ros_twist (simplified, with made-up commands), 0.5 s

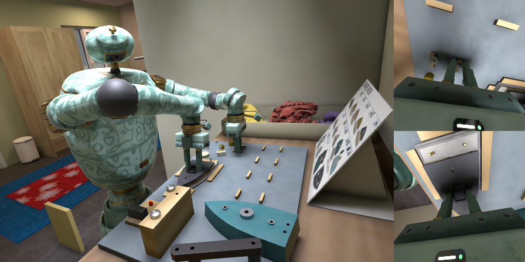R 437 -48 858, 0 -18 -98, 100 1 0, 32. L 527 175 836, 0 0 -100, -1 -100 0, 18. Base. Camera 824 -659 1226, -48 82 -31, 88 46 -13

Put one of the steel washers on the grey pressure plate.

right_twist: {linear: {x: 0.000, y: 0.001, z: -0.008}, angular: {x: 0.00, y: 0.00, z: 0.00}}
right_gripper: {position: 0.022}
left_twist: {linear: {x: -0.001, y: 0.000, z: 0.001}, angular: {x: 0.00, y: 0.00, z: 0.00}}
left_gripper: {position: 0.014}
cmd_vel: {linear: {x: 0.000, y: 0.000}, angular: {z: 0.000}}
